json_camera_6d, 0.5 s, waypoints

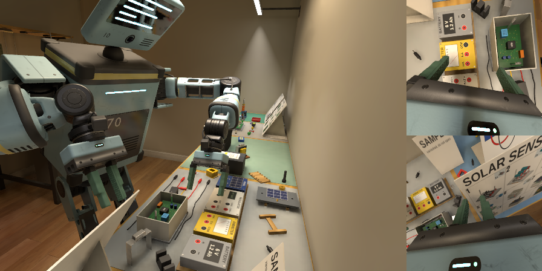R -183 126 466, 40 91 -9, -55 16 -82, 27. L 5 174 754, -20 95 -24, -83 -4 55, 110. Base. Camera 505, 5 -96 -29
{"right": {"position": [-0.183, 0.126, 0.466], "rotation": [0.731, -0.376, -0.570, -0.553, 0.164, -0.817], "gripper": 0.027}, "left": {"position": [0.005, 0.174, 0.754], "rotation": [-0.517, -0.306, -0.799, -0.832, -0.037, 0.553], "gripper": 0.110}, "base": [0.000, 0.000, 0.000]}

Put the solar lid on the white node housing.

{"right": {"position": [-0.183, 0.126, 0.466], "rotation": [0.731, -0.375, -0.570, -0.553, 0.164, -0.817], "gripper": 0.027}, "left": {"position": [0.134, 0.159, 0.814], "rotation": [-0.896, -0.146, -0.420, -0.414, -0.069, 0.908], "gripper": 0.110}, "base": [0.000, 0.000, 0.000]}
